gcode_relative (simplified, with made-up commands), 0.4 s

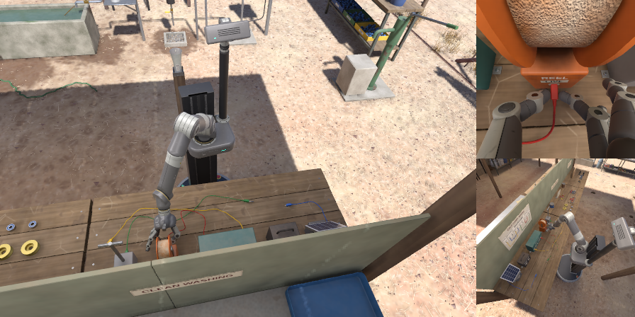R 590 -351 66, 58 -14 -80, -21 -98 2, 15, tips 0 -22 175, 30 95 176, 0 16 177, -30 95 176. Camera 1230 -258 1554, -57 24 -79, 32 94 6

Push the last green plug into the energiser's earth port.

G91 G1 X-6.1 Y1.5 Z9.3 A0.0 B0.0 C0.0 S22.1
M100 (thumb) 0.0 0.1 1.2
M100 (index) 0.0 20.1 -10.7
M100 (middle) 0.0 4.3 0.6
M100 (ring) 0.0 17.5 -9.7
